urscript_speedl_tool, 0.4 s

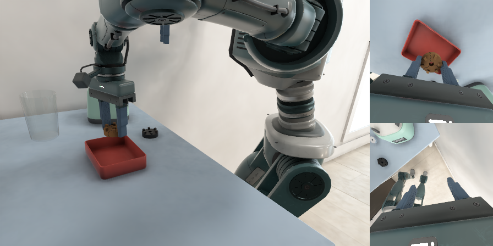R -74 63 1010, 0 100 0, -21 0 98, 77. L -160 245 572, 1 100 0, -79 1 61, 48. Base. Camera 330, 2 37 93, 100 -4 0

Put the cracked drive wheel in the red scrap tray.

speedl(in_tool([0.000, 0.000, 0.000, 0.00, 0.00, 0.00]), a=5) # right
rq_move(76) # right
speedl(in_tool([0.004, -0.008, 0.017, 0.00, 0.00, 0.00]), a=5) # left
rq_move(166) # left
set_base([0.000, 0.000, 0.000])
